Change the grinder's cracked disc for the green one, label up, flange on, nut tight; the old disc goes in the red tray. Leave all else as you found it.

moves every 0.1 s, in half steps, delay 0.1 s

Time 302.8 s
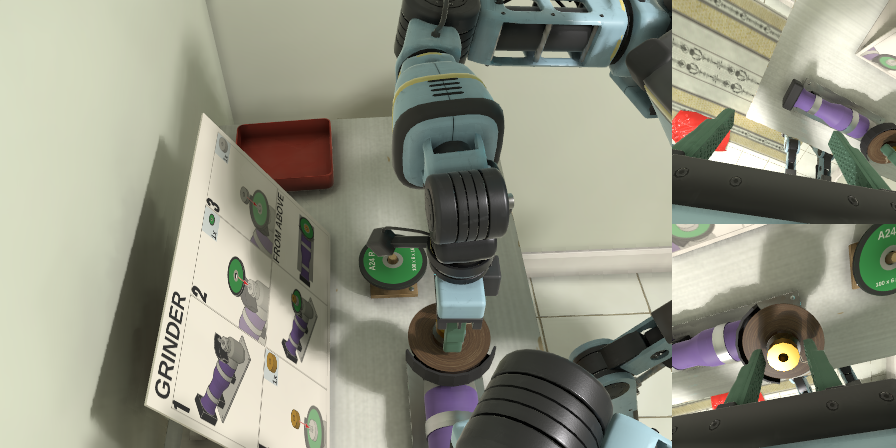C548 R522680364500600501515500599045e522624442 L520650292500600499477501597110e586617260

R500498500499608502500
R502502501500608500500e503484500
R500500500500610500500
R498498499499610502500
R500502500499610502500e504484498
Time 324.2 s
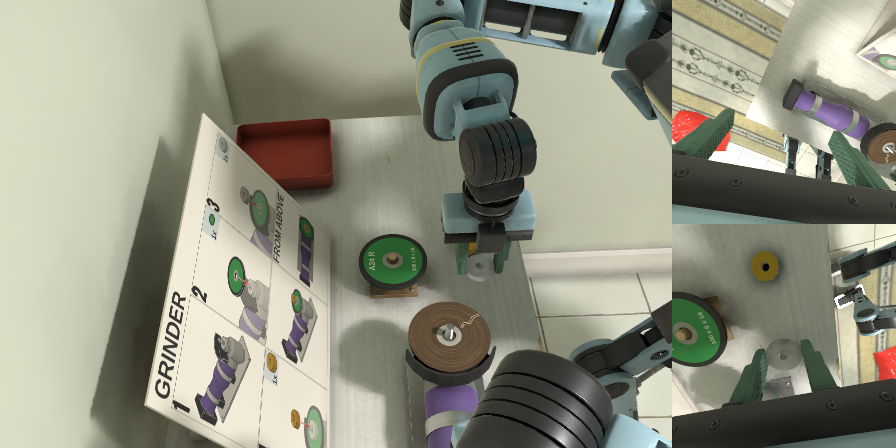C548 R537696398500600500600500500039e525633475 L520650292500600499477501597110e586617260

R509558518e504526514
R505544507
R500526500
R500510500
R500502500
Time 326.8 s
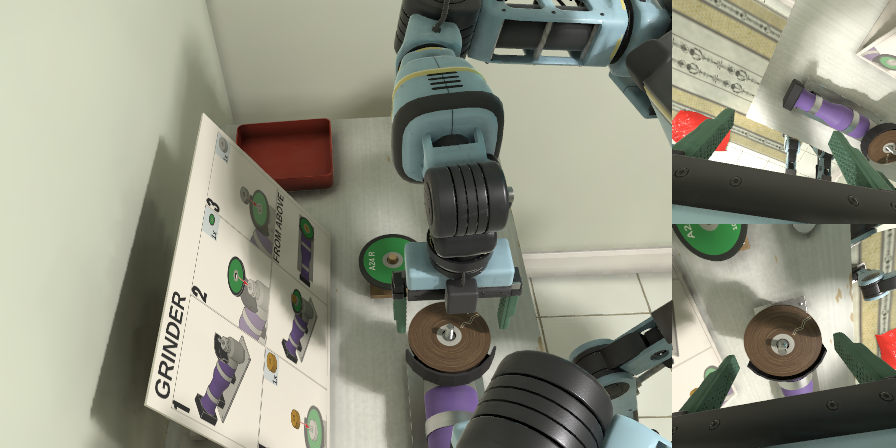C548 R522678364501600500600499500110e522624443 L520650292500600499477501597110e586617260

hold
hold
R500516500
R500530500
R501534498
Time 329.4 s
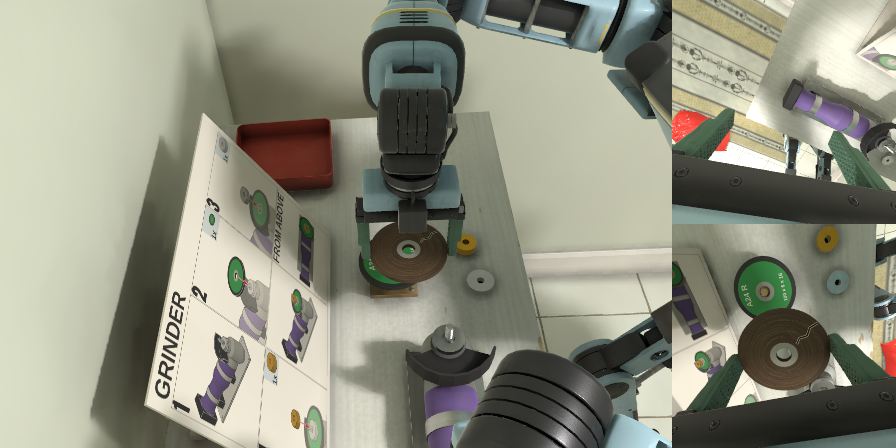C548 R510676394500600499600500500099e524624468 L520650292500600499477501597110e586617260

R459520597
R459520594e528512569
R456518594e529510564
R458518596e530512560
R459520594e531514553
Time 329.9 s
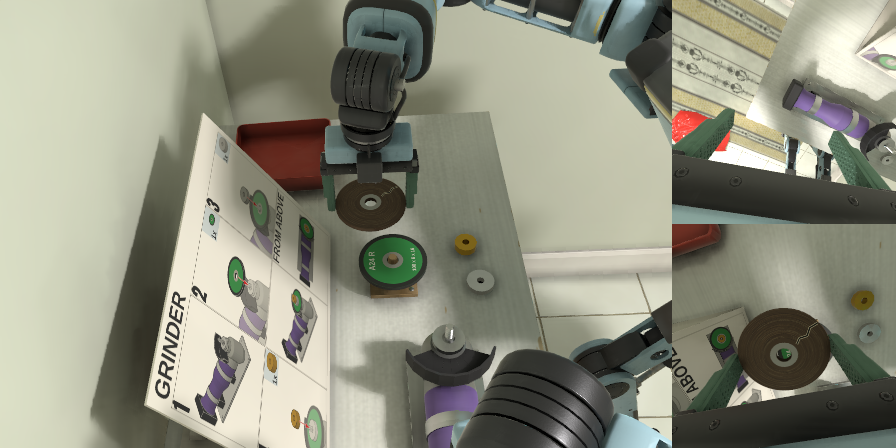C548 R498681420500600500600500499099e532628488 L520650292500600499477501597110e586617260

R456520591e529514546
R452520590e526512538
R448520589
R443520585
R440520583501500498500
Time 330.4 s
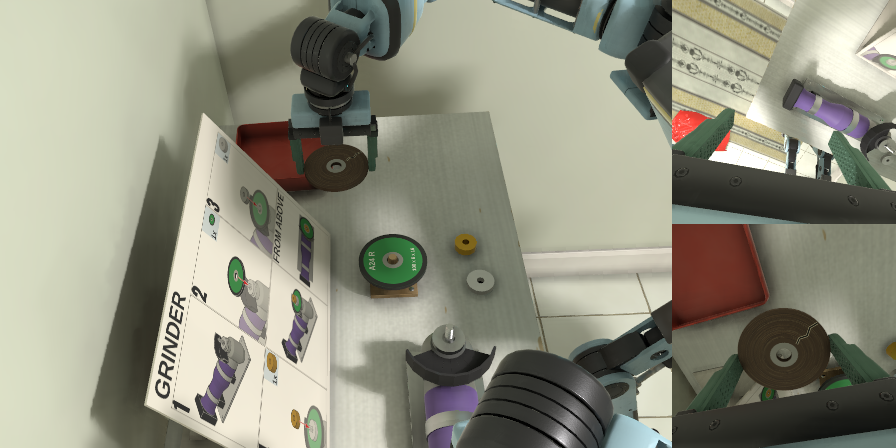C548 R485687445500600500600500499099e539632500 L520650292500600499477501597110e586617260

R435522579
R431522575
R433520572
R439518566
R449516554
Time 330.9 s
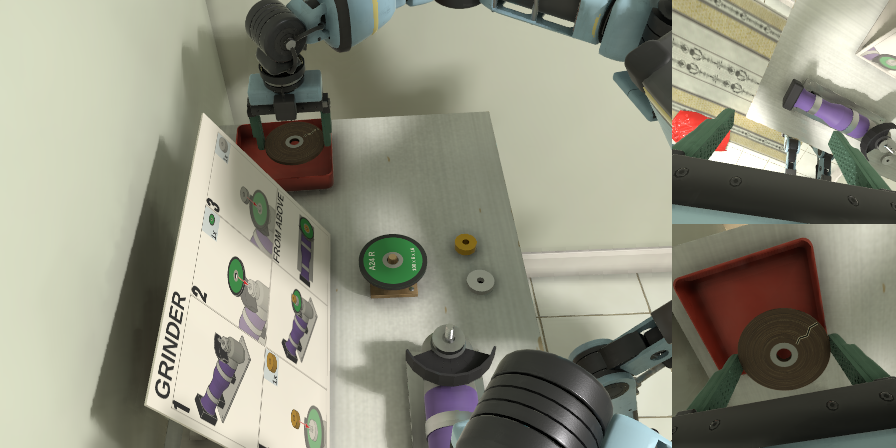C548 R466693466501600500600499499099e538636499 L520650292500600499477501597110e586617260

R461510540
R477504520
hold
hold
hold
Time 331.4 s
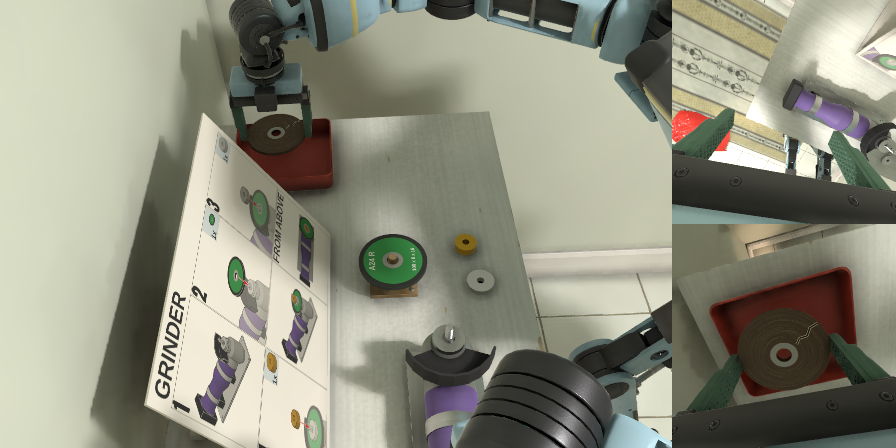C548 R459695473500600500600500499099e534637494 L520650292500600499477501597110e586617260

hold
hold
R505522494
R512544489e505510507
R509554492
R503552497
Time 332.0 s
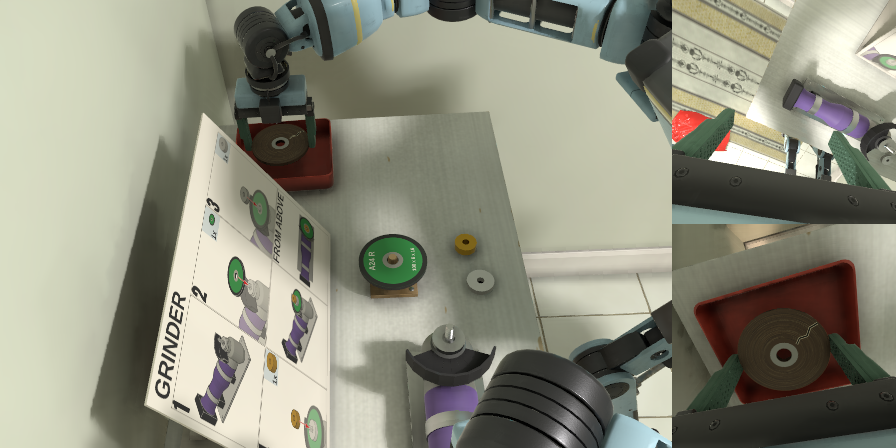C548 R461701472500600500600500499099e535639495 L520650292500600499477501597110e586617260

R500544500
R500528500
R500514500
hold
hold
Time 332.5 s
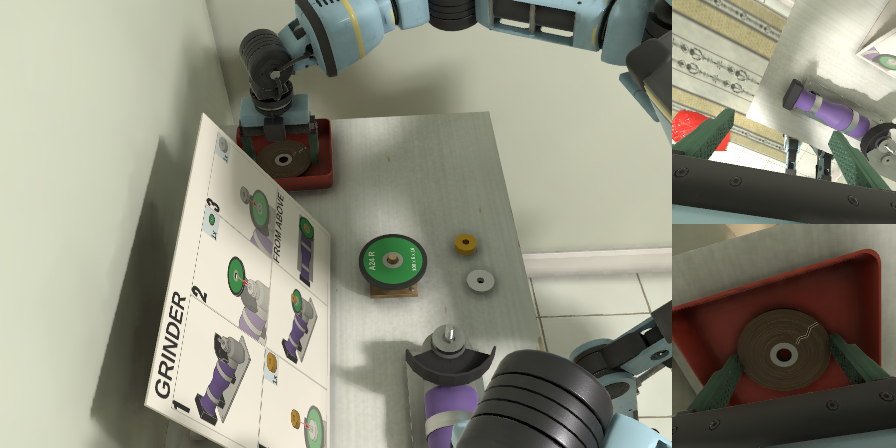C548 R461709472500600500600500499099e535642494 L520650292500600499477501597110e586617260

hold
R502504501501500498511
hold
hold
hold
R502488501
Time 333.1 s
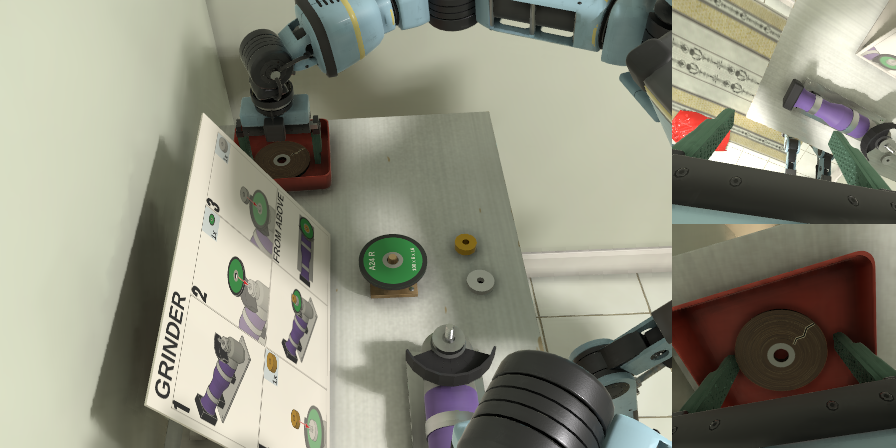C548 R461709472500600500600500499110e534642494 L520650292500600499477501597110e586617260

R500458500
R506430490
R519416474
R536428457500500500500
R552454439
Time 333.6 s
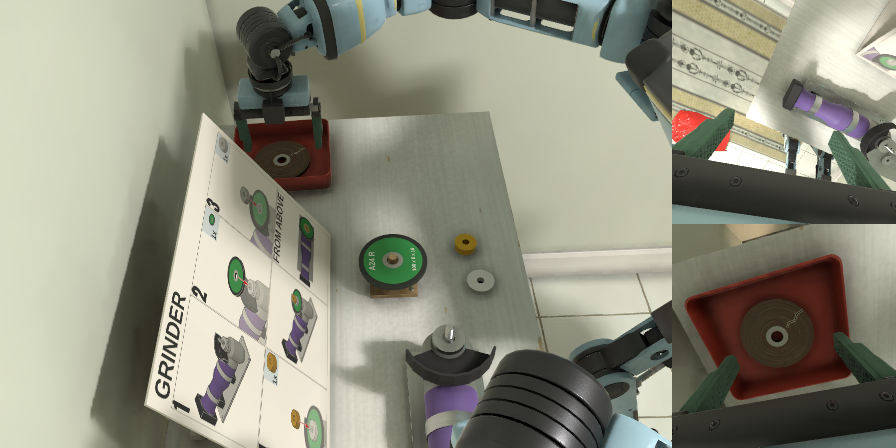C548 R463696469500600500600500499110e536637496 L520650292500600499477501597110e586617260

R562476424e514484517
R564486418e509488511
R566490417e503490503
R567490418
R566492417497500500500
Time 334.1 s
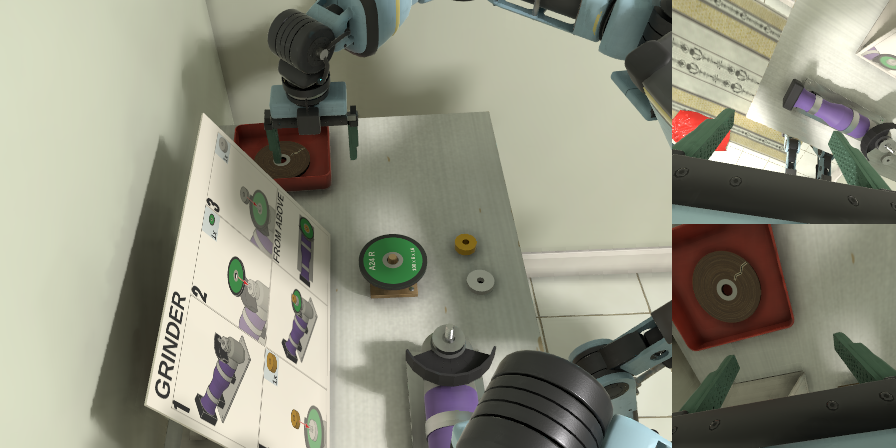C548 R479689450500600501600500499110e539633500 L520650292500600499477501597110e586617260

R564494415
R561496413
R554500409
R547504408e469494453
R540508410e469494447
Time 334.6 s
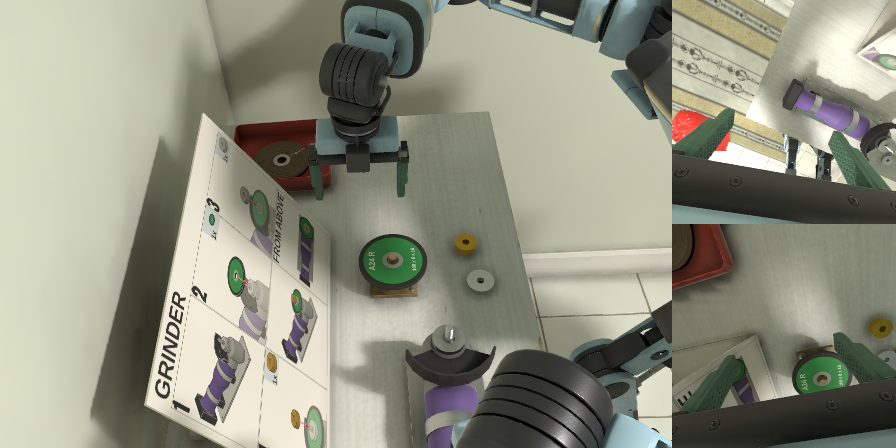C548 R497687426500600500600500499110e535632494 L520650292500600499477501597110e586617260

R531508421e472494447
R523508436
R517508459
R507504482
hold
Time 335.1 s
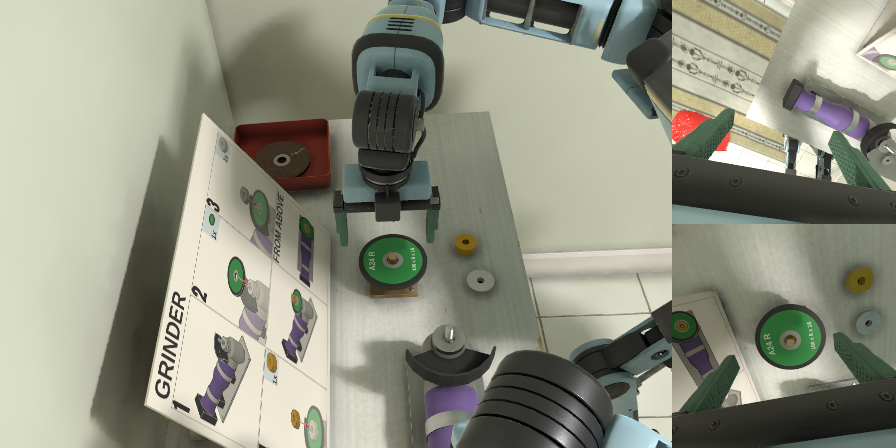C548 R505689407500600500600500499110e528631482 L520650292500600499477501597110e586617260

hold
R506526500
R510552498
R507558498
R503546500
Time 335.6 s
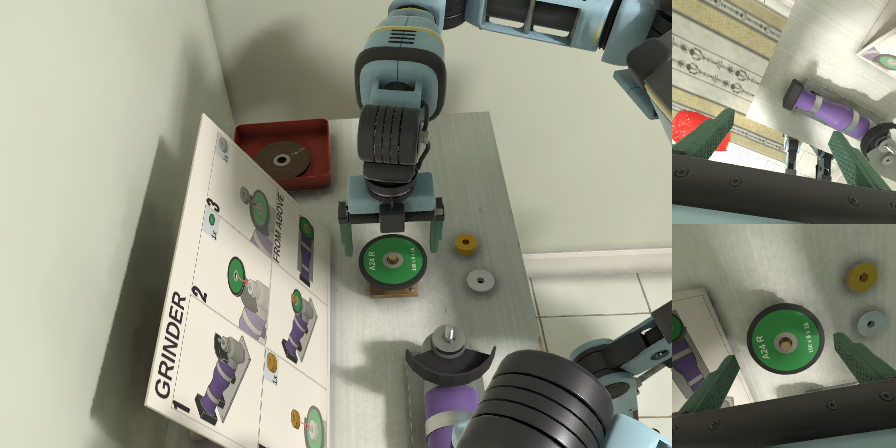C548 R506695406500600500600500499110e528634481 L520650292500600499477501597110e586617260

R500526500
hold
R500500500
R500500500500500500460
R500500500500500500460
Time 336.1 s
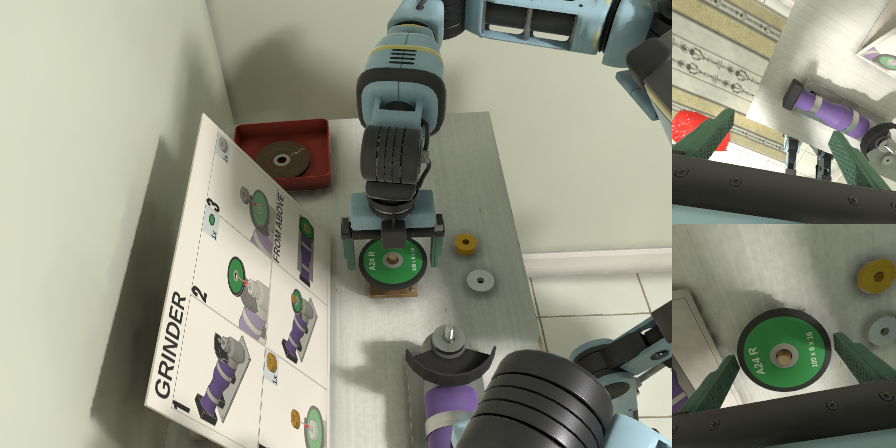C548 R507701406500600500600500499110e527637481 L520650292500600499477501597110e586617260

R500500500500500500460
R500498500500500500490
R500498500500500500490
R500490500500500500490
R500480500
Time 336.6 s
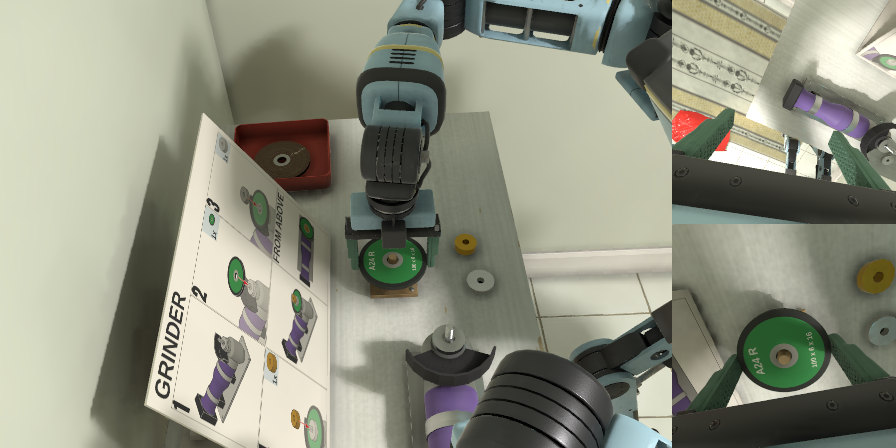C548 R507701406501600500600499499099e527637481 L520650292500600499477501597110e586617260

R500470500
R501462498
R504452493
R506446481
R515444458e489464464
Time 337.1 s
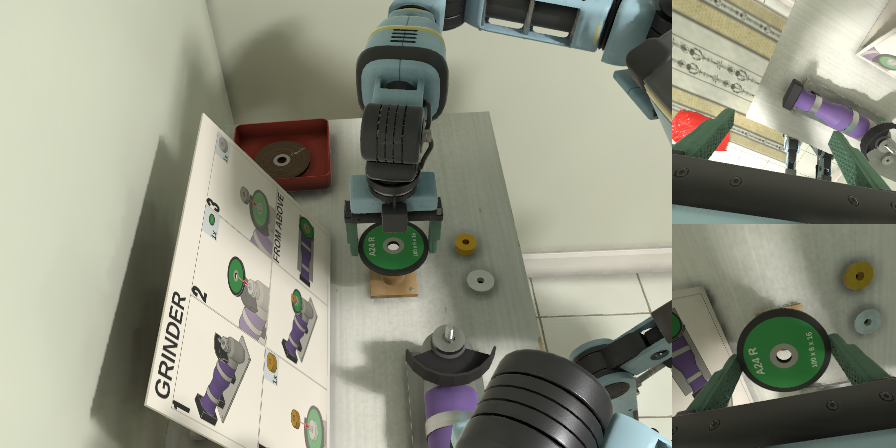C548 R507691405500600500600500499099e527634481 L520650292500600499477501597110e586617260

R522444437
R525450424
R528460418
R530472415
R531482414
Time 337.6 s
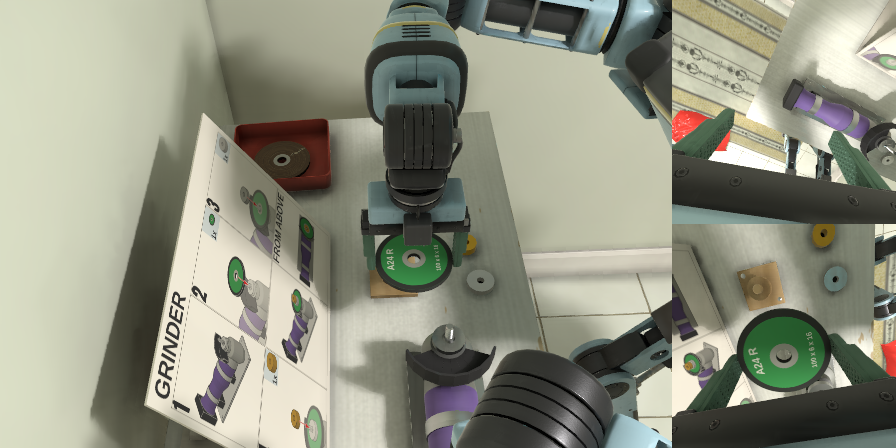C548 R514678387501600500600499499099e524626466 L520650292500600499477501597110e586617260

R530492415
R528498421
R522502437e501492443
R516502453499500502500
R509500474
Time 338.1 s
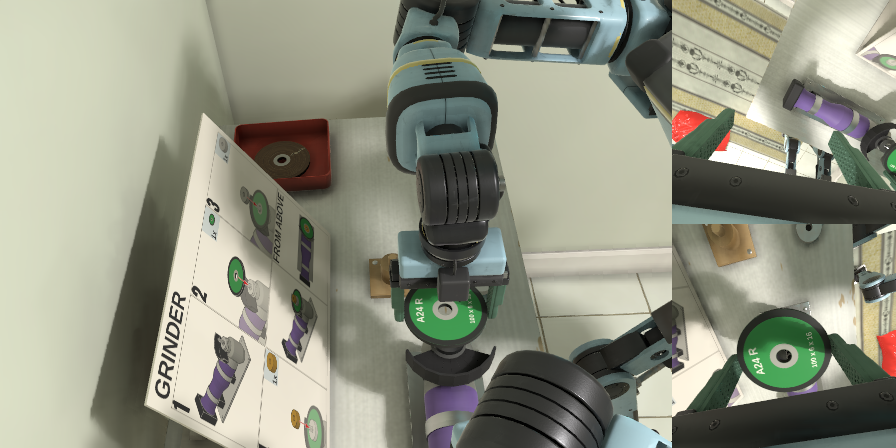C548 R521677366500600501600500499099e522623445 L520650292500600499477501597110e586617260

R504500493
hold
hold
hold
R500506500
R500514500
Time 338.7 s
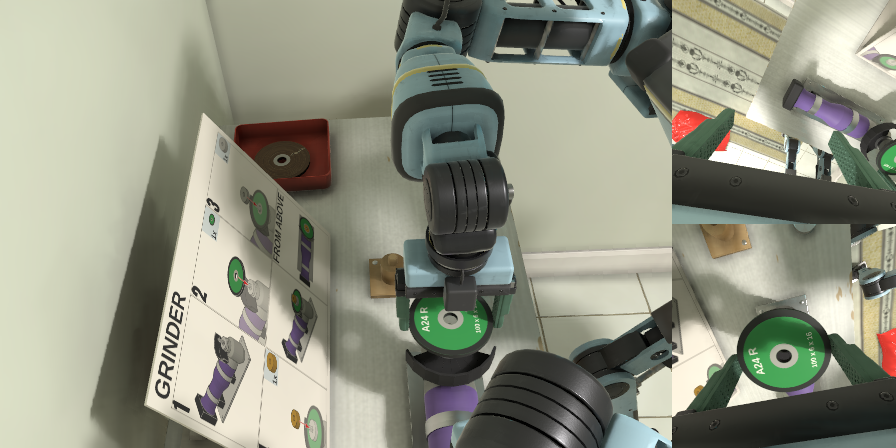C548 R522677364500600500600500499099e522623442 L520650292500600499477501597110e586617260

R500522500
R500526500
R502526501
R500520500
R500514500
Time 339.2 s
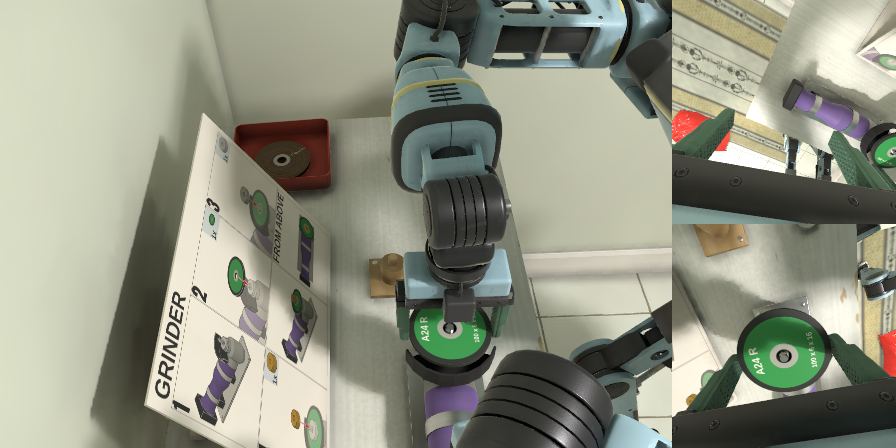C548 R522683364500600500600500499099e522626442 L520650292500600499477501597110e586617260

R500510500
R500510500
R500510500
hold
hold
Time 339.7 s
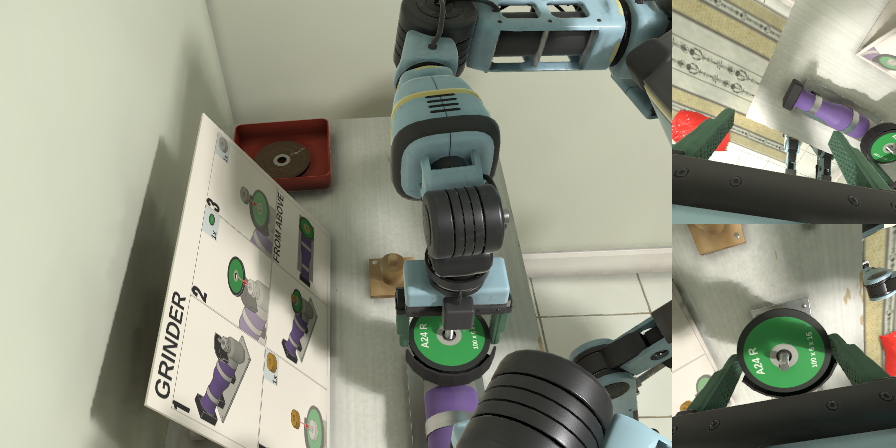C548 R522686364500600500600500499099e521628442 L520650292500600499477501597110e586617260

R500502500500500500511
hold
hold
hold
R500496500
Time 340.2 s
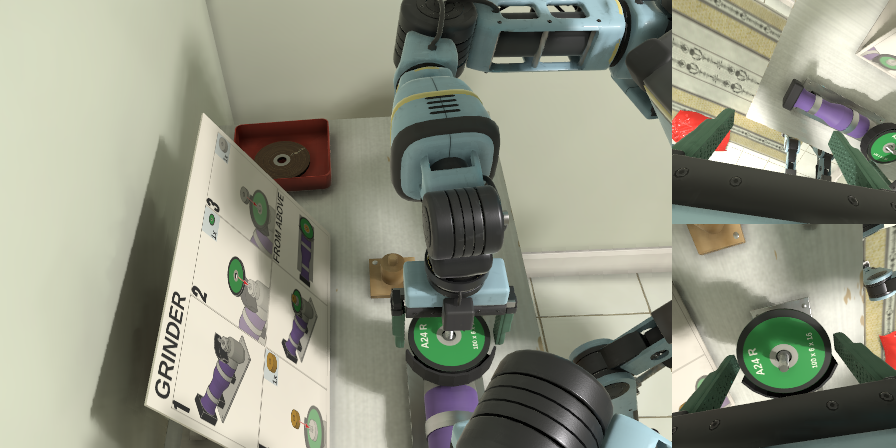C548 R522686364500600500600500499110e521628442 L520650292500600499477501597110e586617260

R500478500
R503462503
R510462519
R517470541500500500460
R526484565500500500460
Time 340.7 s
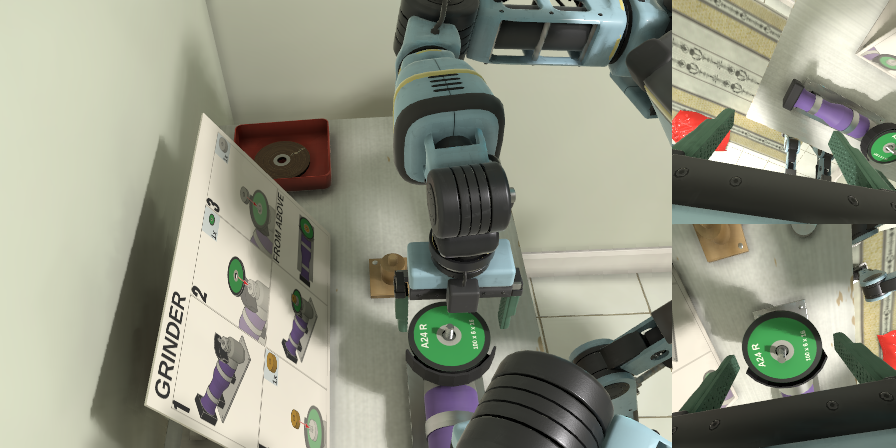C548 R524679367500600500600500499110e522625444 L520650292500600499477501597110e586617260

R535500580500500500460
R535516582500500500468
R535532580e509512576
R532552570e509518566
R529564562
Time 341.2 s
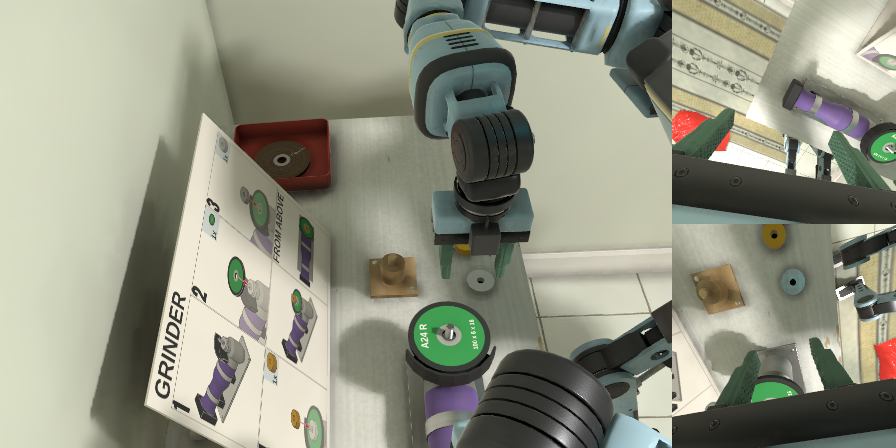C548 R533683388499600500600501499058e523625464 L520650292500600499477501597110e586617260

R526566556
R521560549
R517552541
R514538530
R508520515
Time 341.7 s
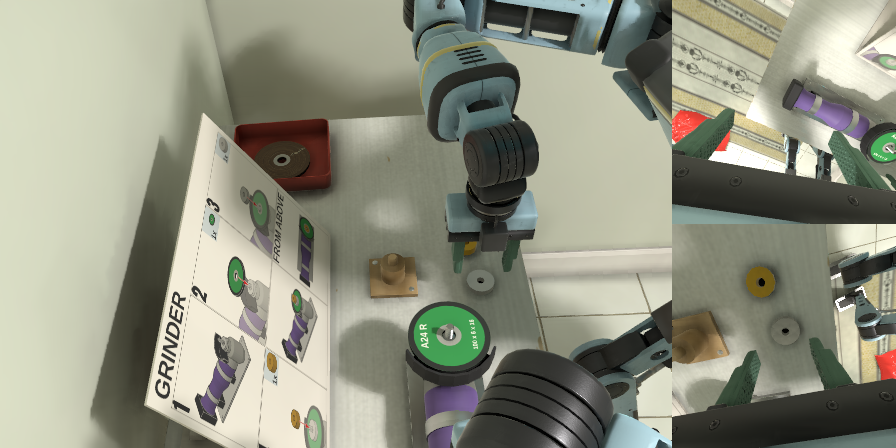C548 R538699402500600500600500499058e526634478 L520650293500600499477501597110e586617260

R502506504
hold
hold
R500520500
R500538500
R500542500
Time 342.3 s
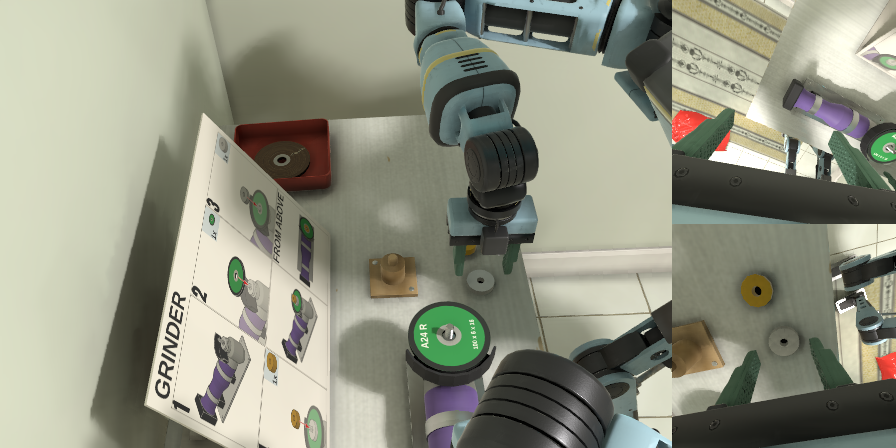C548 R539704403500600500600500499058e527637479 L520650292500600499477501597110e586617260

R498534499
R500522500e500508494
R500510500e500498497
hold
hold
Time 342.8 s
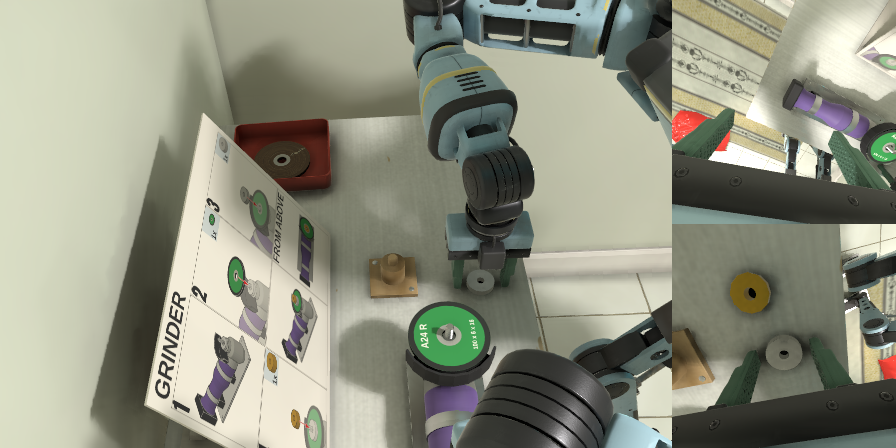C548 R539710403500600500600500499058e526640479 L520650292500600499477501597110e586617260

hold
R500500500500500500460
R500500500500500500460
R500500500500500500460
R500500500500500500490
R498484496500500500490
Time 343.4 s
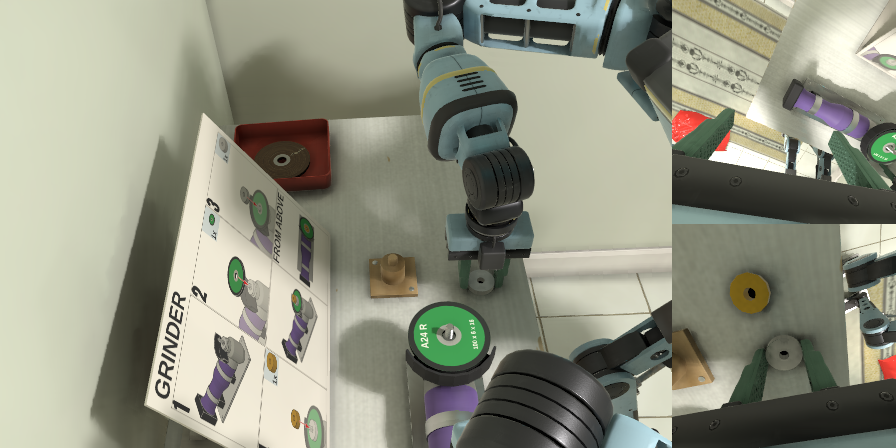C548 R539710403500600500600500499039e526640479 L520650292500600499477501597110e586617260

R497454492500500500490
R490428478
R483416459
R477412446
R474414441e489448446
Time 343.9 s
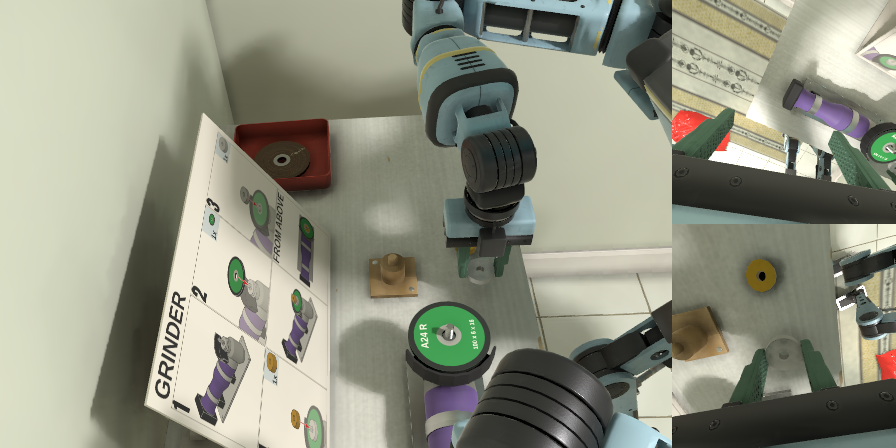C548 R537696398500600500600500499039e525634475 L520650293500600499477501597110e586617260

R471420436e492450438
R467430427
R464450419
R462474415
R465492420
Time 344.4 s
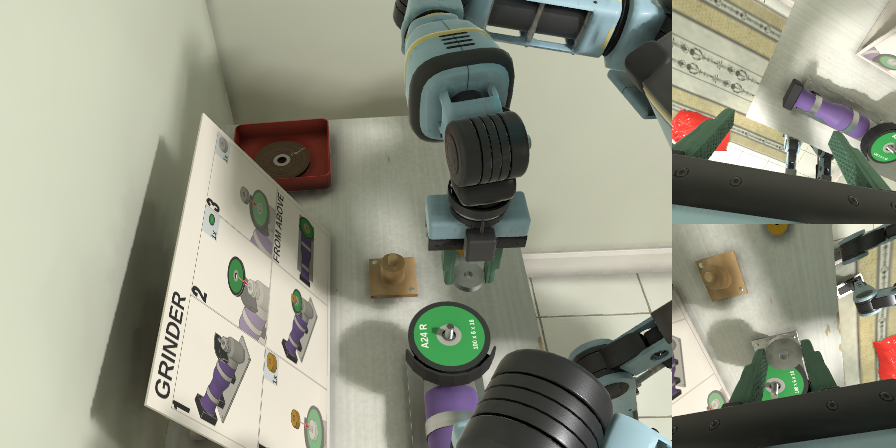C548 R528676379500600500600500499039e523623457 L520650292500600499477501597110e586617260

R471502436
R480504459
R491502482
hold
hold
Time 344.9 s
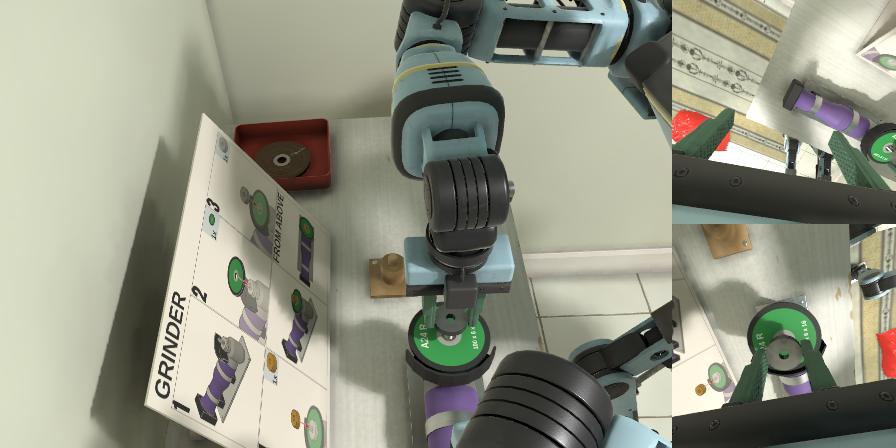C548 R522676364500600500600500499039e522623442 L520650292500600499477501597110e586617260

hold
hold
R500506500
R500510500
R500510500
R500506500
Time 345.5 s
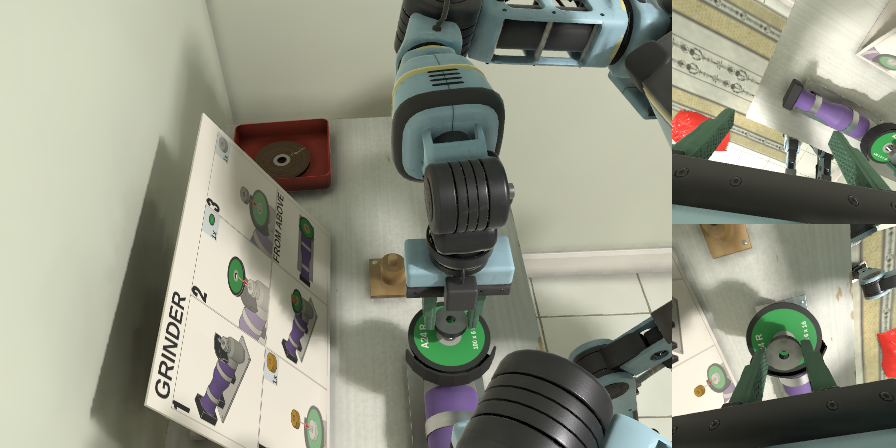C548 R522677364500600500600500499039e522624442 L520650292500600499477501597110e586617260

R500506500
R500508500
R500514500
R500520500
R499522502
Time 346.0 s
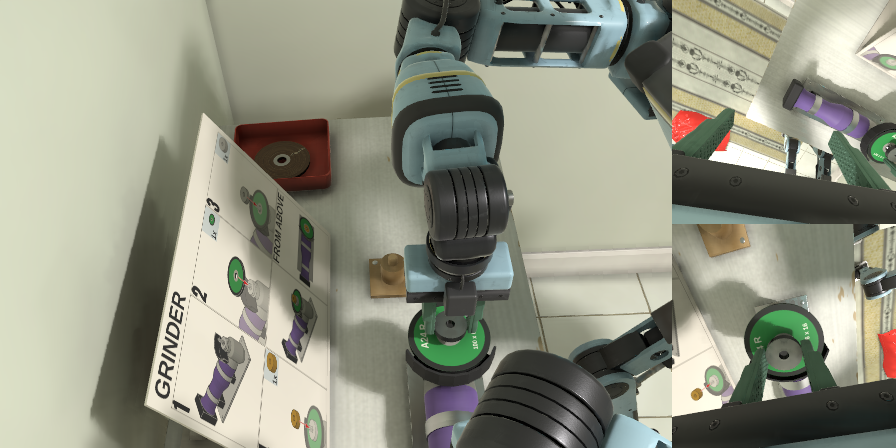C548 R522679364500600500600500499039e522625442 L520650292500600499477501597110e586617260

R499520502
R500512500
hold
hold
R500504500500500500519
hold
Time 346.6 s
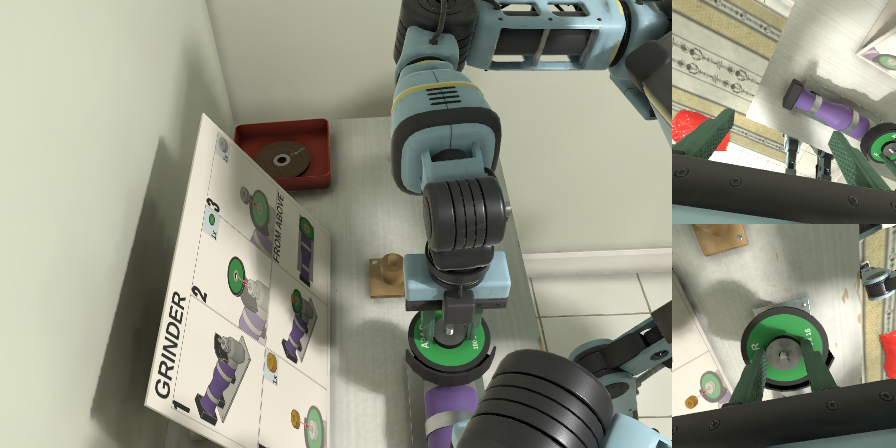C548 R522683364500600500600500499039e522627443 L520650292500600499477501597110e586617260

hold
hold
R501490498
R501472498
R502462507e503476508
